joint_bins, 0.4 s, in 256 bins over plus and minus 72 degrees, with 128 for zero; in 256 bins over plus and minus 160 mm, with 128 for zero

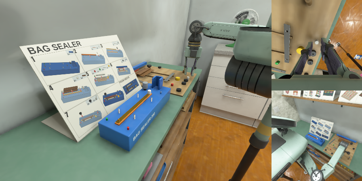R joints 117 98 -81 113 -79 95 72, 450 -385 53, 0 0 -100, -96 -27 0, 25. Torso joints 608. Base. Camera 323 460 323, 46 -77 -45, -86 -51 0

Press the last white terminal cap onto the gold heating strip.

128 126 124 129 125 125 129 54 128 128 128 128
